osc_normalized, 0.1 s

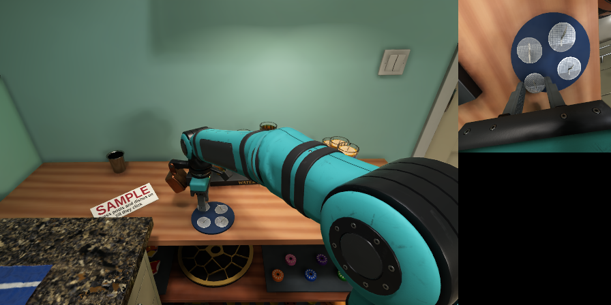R 684 287 27, 0 0 -100, -98 19 0, 37. Base. Camera 46 242 609, 85 -5 -53, -8 -100 -2

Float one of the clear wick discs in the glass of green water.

[0.000, 0.000, 0.000, 0.000, 0.000, 0.000, 0.96, 0.000, 0.000, 0.000]
